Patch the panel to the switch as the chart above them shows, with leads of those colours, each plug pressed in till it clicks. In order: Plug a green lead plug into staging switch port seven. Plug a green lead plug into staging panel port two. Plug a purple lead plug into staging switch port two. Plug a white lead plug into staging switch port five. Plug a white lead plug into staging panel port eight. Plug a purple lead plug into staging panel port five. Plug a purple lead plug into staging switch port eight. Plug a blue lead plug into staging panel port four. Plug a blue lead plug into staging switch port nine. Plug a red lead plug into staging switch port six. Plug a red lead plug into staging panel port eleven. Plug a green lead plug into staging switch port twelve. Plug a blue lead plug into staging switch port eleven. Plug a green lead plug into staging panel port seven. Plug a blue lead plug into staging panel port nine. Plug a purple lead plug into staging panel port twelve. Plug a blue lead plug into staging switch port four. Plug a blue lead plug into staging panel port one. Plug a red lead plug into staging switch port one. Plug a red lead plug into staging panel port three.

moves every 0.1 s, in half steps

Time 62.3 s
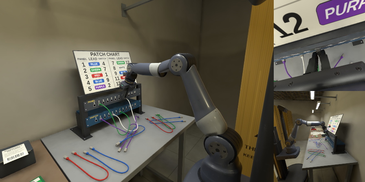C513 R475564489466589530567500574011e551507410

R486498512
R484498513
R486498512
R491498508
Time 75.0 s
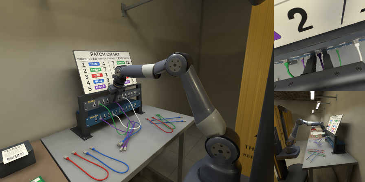C513 R457565473463586534569500573020e546506402

R507488496
R514468488
R520454472500490500500
R526454452500474500500
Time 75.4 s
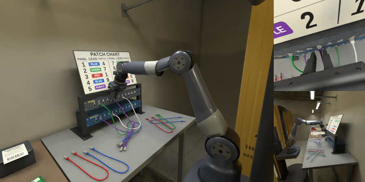C513 R460558468461586532564500577020e549503400

R527466439502456499500
R521484434502444499500
R515500432500438500503
R514508431501436502500
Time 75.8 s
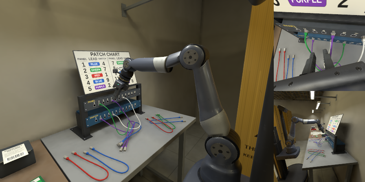C513 R464556454451586514527499596023e558499394

R517516431501436502500
R520522432500436500500
R519532430500436500500
R520542429499436503500
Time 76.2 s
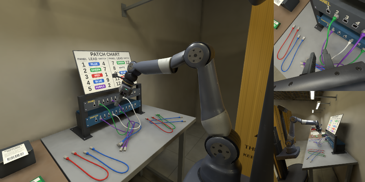C513 R468562438449585491479498598023e562497391

R522548431499436503500
R522554431500434500500
R522558431500436500500
R524560431499436503500
